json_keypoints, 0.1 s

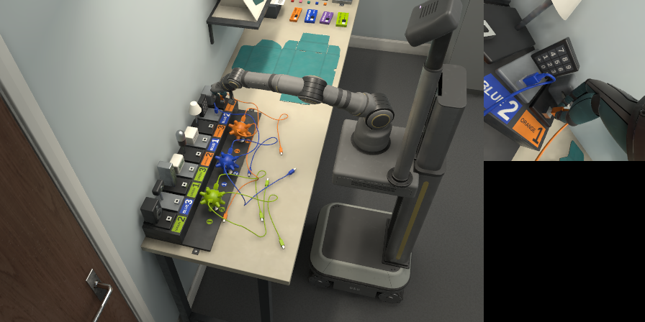R 688 -83 122, -1 -37 -93, 99 -11 3, 0, tips 10 32 104, 14 49 106, 6 38 53. Base. Camera 105 1312 1491, 23 -60 -77, -96 -27 -7
{"arm": {"points": [689.8, -38.3, 233.1, 678.2, -82.1, 121.6, 698.1, -84.2, 122.1], "thumb": [10.5, 31.6, 104.3], "index": [14.1, 49.1, 105.8], "middle": [5.7, 37.7, 53.1]}, "base": [0.0, 0.0, 0.000]}

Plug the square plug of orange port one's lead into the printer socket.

{"arm": {"points": [689.3, -41.9, 227.6, 676.9, -84.7, 115.7, 696.7, -87.3, 116.3], "thumb": [17.8, 66.6, 84.0], "index": [20.6, 14.4, 83.6], "middle": [5.6, 37.5, 53.4]}, "base": [-0.1, 0.1, 0.000]}
